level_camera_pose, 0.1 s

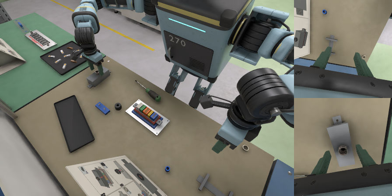R -284 586 663, -1 100 0, -81 -1 59, 66. L 213 432 188, 0 100 0, 65 0 76, 60. Base. Camera 1504, -1 78 62, 100 1 0
R429647416499600500419499559066 L553608297500600500565500576060 B500500500

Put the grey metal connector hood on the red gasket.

R429652416 L553608297501600500565500576060
